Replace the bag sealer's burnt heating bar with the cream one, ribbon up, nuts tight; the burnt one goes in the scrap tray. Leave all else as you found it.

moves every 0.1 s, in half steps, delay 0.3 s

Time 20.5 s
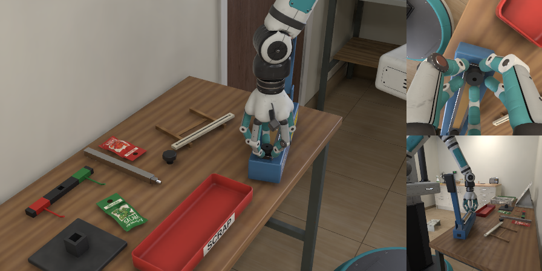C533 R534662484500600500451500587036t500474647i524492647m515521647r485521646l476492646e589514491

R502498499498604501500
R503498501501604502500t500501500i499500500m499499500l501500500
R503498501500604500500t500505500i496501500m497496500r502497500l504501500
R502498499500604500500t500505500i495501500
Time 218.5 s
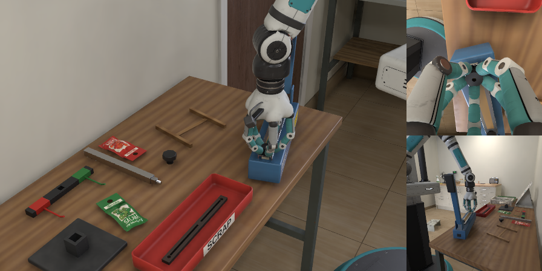C533 R534662484500600500499500600022t500481646i518494645m511515646r489515645l482494646e588514491

R500496500498604501500t500499500i500499500m501500500r501500500l499500500
R500496500501574502500i501499500r500500499
R501496502501530502500t500499500m501500499r499500499
Rt500499500i502500500l500499500
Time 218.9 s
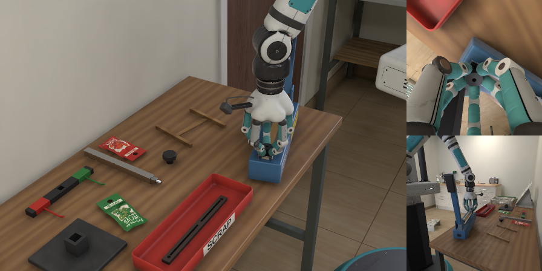C533 R534662484500600500570500571022t500481646i518495646m511516646r489515646l482494646e588514491

R503498501t500497500i503499500m501502500r498500500l498499500
R502498499500470500500t500497500i504499500m502503500r498501500l497498500
R502498499500426500500t500497500r498501500
R503500501500402500500
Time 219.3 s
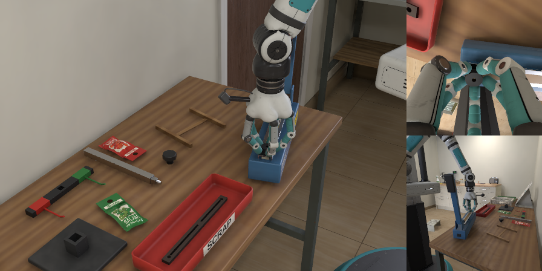C533 R533662484499600500589500545026t500479646i519494646m512517646r488518646l480494646e589513491

R504500500500396500500m501502500r499501500l498500500
R503498501500396500500t500499500i502500500m501501500r499502500l498500500
R503498501500396500500i502499501r499502501
R503498501500396500500t500499501
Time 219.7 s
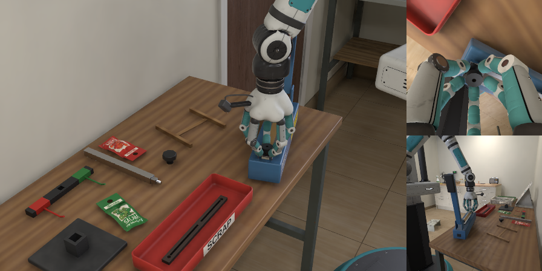C533 R533662484499600500568500573031t500476646i522493646m514519646r486518646l478493646e589514491

R503498501502396499500
R503498501500396500500m501501500l499499500
R503498501500396500500
R503498501500396500500
